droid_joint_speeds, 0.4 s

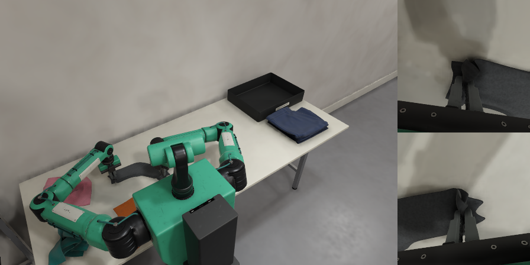R joints 74 33 -81 117 -102 96 -43, 477 -91 866, 0 0 -100, -82 -57 0, 5. L joints 81 34 -85 94 82 -90 61, 616 146 866, 0 0 -100, 2 -100 0, 7. Torso joints 573. Base. Camera -511 270 2039, 65 -40 -65, -55 -84 -3

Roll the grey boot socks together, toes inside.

[0.06, 0.03, 0.05, 0.04, 0.08, 0.05, 0.01, 1.00, 0.05, -0.02, 0.03, 0.02, 0.04, -0.06, 0.03, 0.94, 0.000, 0.000, 0.000, 0.000]
